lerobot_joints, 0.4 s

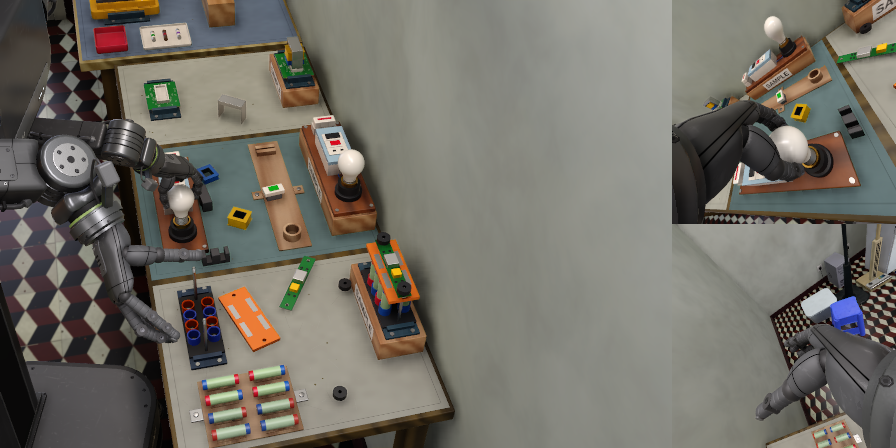R joints 23 128 -19 141 -121 64 15, 425 -430 529, 92 0 -39, -19 -88 -44, 81, tips 13 -10 103, 18 89 104, 3 90 105, -11 90 102, -24 88 86. L joints -28 -1 -20 128 -39 -78 52, 315 159 113, 0 0 -100, -80 -60 0, 47, tips 12 -9 104, 20 -68 105, 5 -69 105, -9 -35 47, -19 -36 42. Torso joints 884. Base. Camera 565 -1099 1339, 3 70 -71, 100 2 6
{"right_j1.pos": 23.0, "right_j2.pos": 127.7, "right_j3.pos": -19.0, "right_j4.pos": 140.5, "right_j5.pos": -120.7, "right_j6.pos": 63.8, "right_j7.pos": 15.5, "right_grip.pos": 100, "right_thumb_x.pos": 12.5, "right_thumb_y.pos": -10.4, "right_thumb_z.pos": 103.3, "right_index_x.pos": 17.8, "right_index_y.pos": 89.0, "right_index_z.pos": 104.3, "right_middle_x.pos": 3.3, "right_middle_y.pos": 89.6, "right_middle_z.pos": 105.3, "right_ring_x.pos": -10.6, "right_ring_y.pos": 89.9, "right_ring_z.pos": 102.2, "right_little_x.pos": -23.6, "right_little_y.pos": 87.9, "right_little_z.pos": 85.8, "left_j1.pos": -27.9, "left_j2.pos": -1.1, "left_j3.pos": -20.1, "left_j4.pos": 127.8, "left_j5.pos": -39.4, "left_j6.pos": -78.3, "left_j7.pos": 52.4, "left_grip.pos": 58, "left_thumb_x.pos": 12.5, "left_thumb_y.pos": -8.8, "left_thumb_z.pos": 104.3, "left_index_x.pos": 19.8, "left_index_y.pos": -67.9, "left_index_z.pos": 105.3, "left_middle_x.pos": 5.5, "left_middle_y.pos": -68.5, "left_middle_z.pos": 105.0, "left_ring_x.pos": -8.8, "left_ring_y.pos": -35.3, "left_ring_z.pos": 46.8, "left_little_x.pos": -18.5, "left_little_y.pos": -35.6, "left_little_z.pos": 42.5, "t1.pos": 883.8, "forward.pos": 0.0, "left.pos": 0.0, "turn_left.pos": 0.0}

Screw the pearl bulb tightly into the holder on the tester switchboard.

{"right_j1.pos": 22.9, "right_j2.pos": 127.6, "right_j3.pos": -19.0, "right_j4.pos": 140.5, "right_j5.pos": -120.7, "right_j6.pos": 63.8, "right_j7.pos": 15.5, "right_grip.pos": 100, "right_thumb_x.pos": 12.5, "right_thumb_y.pos": -10.3, "right_thumb_z.pos": 103.3, "right_index_x.pos": 17.8, "right_index_y.pos": 89.0, "right_index_z.pos": 104.3, "right_middle_x.pos": 3.3, "right_middle_y.pos": 89.6, "right_middle_z.pos": 105.3, "right_ring_x.pos": -10.6, "right_ring_y.pos": 89.9, "right_ring_z.pos": 102.2, "right_little_x.pos": -23.6, "right_little_y.pos": 87.8, "right_little_z.pos": 85.8, "left_j1.pos": -28.1, "left_j2.pos": -1.0, "left_j3.pos": -19.8, "left_j4.pos": 125.9, "left_j5.pos": -39.4, "left_j6.pos": -76.6, "left_j7.pos": 53.6, "left_grip.pos": 39, "left_thumb_x.pos": 14.4, "left_thumb_y.pos": -27.8, "left_thumb_z.pos": 101.3, "left_index_x.pos": 18.9, "left_index_y.pos": -57.9, "left_index_z.pos": 104.3, "left_middle_x.pos": 5.3, "left_middle_y.pos": -58.4, "left_middle_z.pos": 103.1, "left_ring_x.pos": -9.0, "left_ring_y.pos": -35.4, "left_ring_z.pos": 46.7, "left_little_x.pos": -18.2, "left_little_y.pos": -35.6, "left_little_z.pos": 42.3, "t1.pos": 883.8, "forward.pos": 0.0, "left.pos": 0.0, "turn_left.pos": 0.0}
